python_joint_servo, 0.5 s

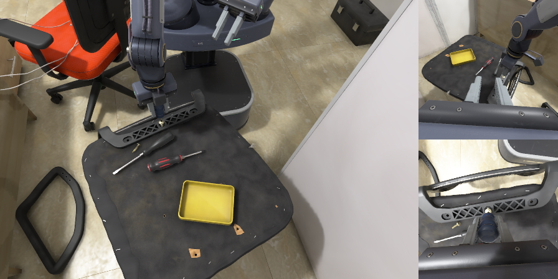R joints -20 41 -39 106 9 36 151, 448 -273 637, 1 0 -100, -19 98 0, 30. L joints -23 19 19 129 49 -14 113, 399 -77 836, 56 -59 -57, -73 -69 0, 26. Torso joints 297. Camera 943 -277 1275, -48 17 -86, 25 97 6
right.servo_j([-0.344, 0.719, -0.682, 1.849, 0.149, 0.623, 2.641])
right.gripper.move(0.030)
left.servo_j([-0.402, 0.334, 0.334, 2.244, 0.859, -0.238, 1.974])
left.gripper.move(0.026)
torso.move(0.297)

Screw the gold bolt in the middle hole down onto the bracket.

right.servo_j([-0.386, 0.729, -0.740, 1.846, 0.206, 0.653, 2.482])
right.gripper.move(0.000)
left.servo_j([-0.404, 0.332, 0.332, 2.244, 0.862, -0.236, 1.972])
